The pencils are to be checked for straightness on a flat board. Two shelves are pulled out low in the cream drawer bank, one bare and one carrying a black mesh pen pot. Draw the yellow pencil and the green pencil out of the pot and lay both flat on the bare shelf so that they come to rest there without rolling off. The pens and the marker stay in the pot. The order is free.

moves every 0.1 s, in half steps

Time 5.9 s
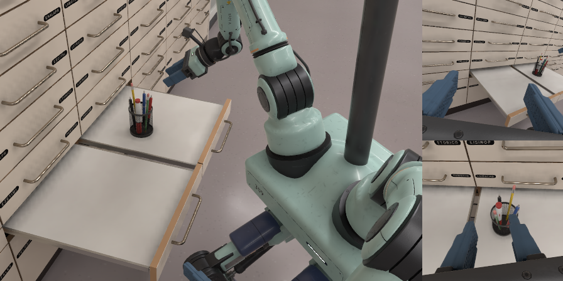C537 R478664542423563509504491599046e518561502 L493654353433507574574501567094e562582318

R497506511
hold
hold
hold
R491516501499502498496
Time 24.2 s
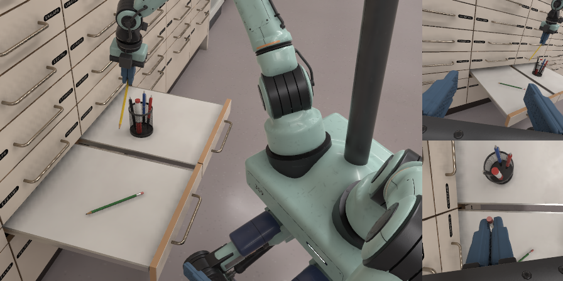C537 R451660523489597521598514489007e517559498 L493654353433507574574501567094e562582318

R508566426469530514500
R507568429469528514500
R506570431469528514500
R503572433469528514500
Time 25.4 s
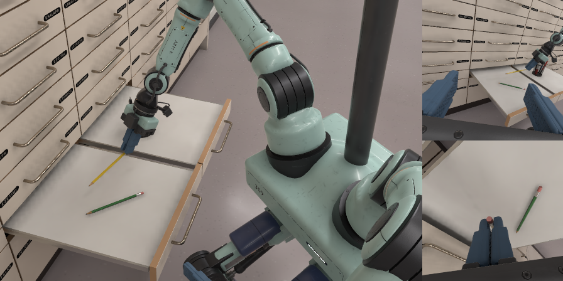C537 R453700490461589476574514434007e511582516 L493654353433507574574501567094e562582318

R498584469468524516500
R498584476468524516500
R498574480466522517500
R496560486468522516500
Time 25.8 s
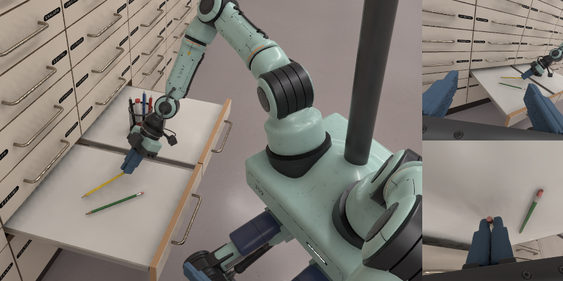C537 R452713486450580467563508423007e515604527 L493654353433507574574501567094e562582318

R497542495475516512500
R497530499484512509500
R500518500491506505500
R501512497
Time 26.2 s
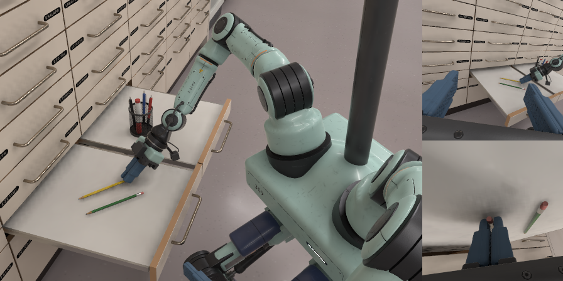C537 R452721484441571461555500416007e525620533 L493654353433507574574501567094e562582318

hold
hold
R500502500
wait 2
R500502500500500500517
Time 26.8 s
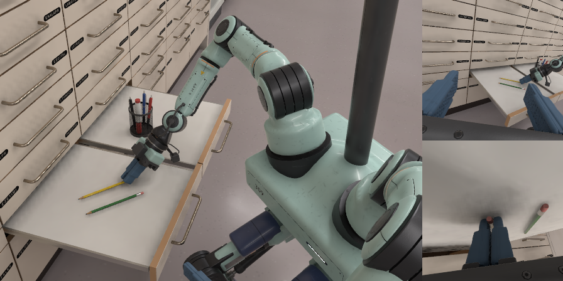C537 R452722484440570461555500416007e526622533 L493654353433507574574501567094e562582318

hold
hold
hold
R501494497
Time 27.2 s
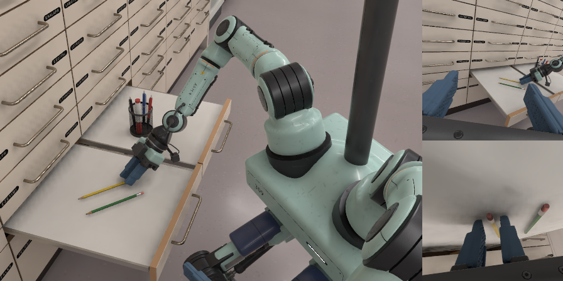C537 R452722485440570461555500416023e526622534 L493654353433507574574501567094e562582318

R502480499
R503458498502500499511
R508438498
R513428495500500500521
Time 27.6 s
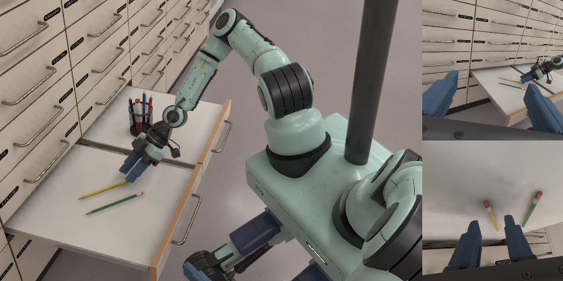C537 R453716484440571461555500416035e525615533 L493654353433507574574501567094e562582318

R522424494
R527424491500500500514
R533426490
R539430487500498500515
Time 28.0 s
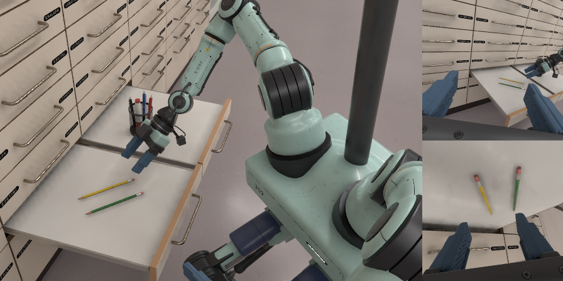C537 R457702483440571462554500416064e528600532 L493654353433507574574501567094e562582318

R545434485
R542442485498500501515
R536454486
R526470489
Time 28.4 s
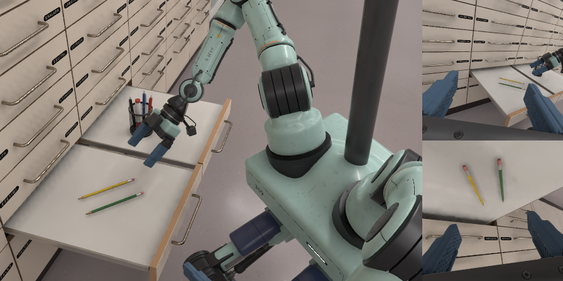C537 R464691481440570462554500416094e534589530 L493654353433507574574501567094e562582318

hold
R505494497
hold
hold
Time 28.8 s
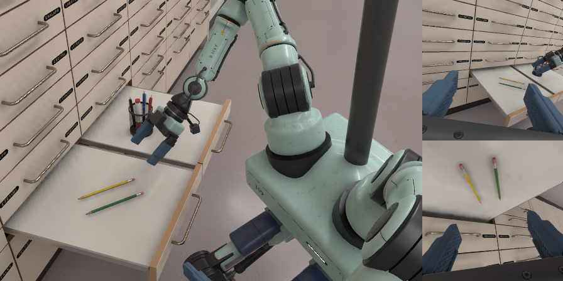C537 R466689480440570461554500416094e536587530 L493654353433507574574501567094e562582318

hold
hold
hold
hold
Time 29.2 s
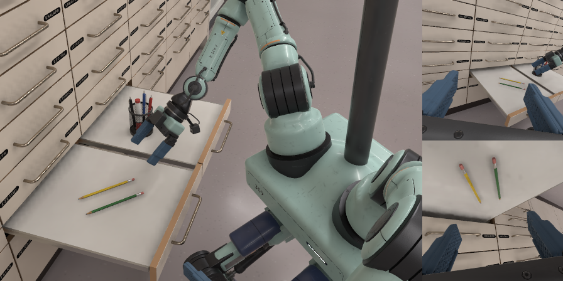C537 R466689480440570461555500416094e536588530 L493654353433507574574501567094e562582318

hold
hold
hold
hold
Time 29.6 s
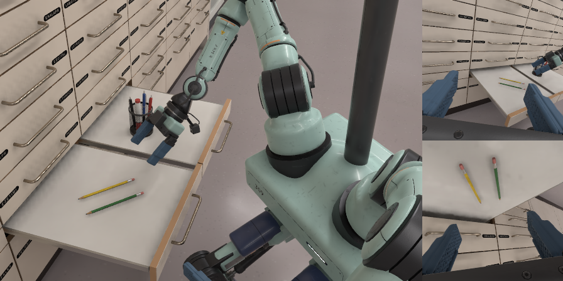C537 R466689480440570461555500416094e536588530 L493654353433507574574501567094e562582318

done
